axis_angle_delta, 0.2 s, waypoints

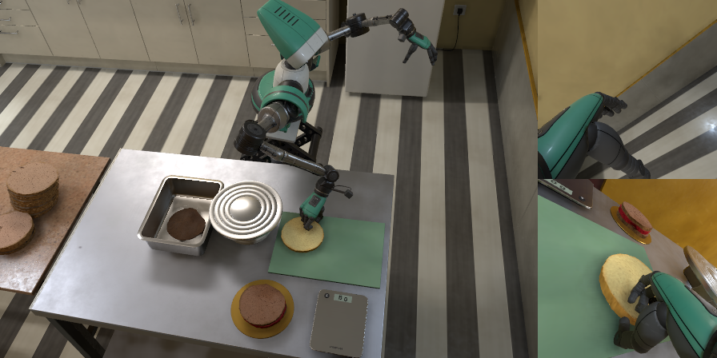R 225 -589 8, -6 -10 -99, -49 -87 12, 13, tips 18 26 107, 18 66 106, 6 43 75, -10 41 66, -21 39 60. L 572 168 248, 0 0 -100, -100 0 0, 96, tips 15 12 123, 21 -106 124, 4 -106 125, -13 -107 122, -28 -104 102. Base. Camera 438 -1683 1566, -21 63 -75, 97 21 -9

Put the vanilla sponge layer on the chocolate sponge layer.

right position: 0.0 -0.1 -0.2; rotation: 0.86 -0.50 0.05 1.4; gripper: 1.0; thumb: 0.0 0.2 0.0; index: 0.0 -0.3 0.1; middle: 0.0 0.0 0.0; ring: 0.0 0.0 0.0; little: 0.0 0.0 0.0
left position: 0.0 -0.1 0.0
base: 0.0 0.0 0.0
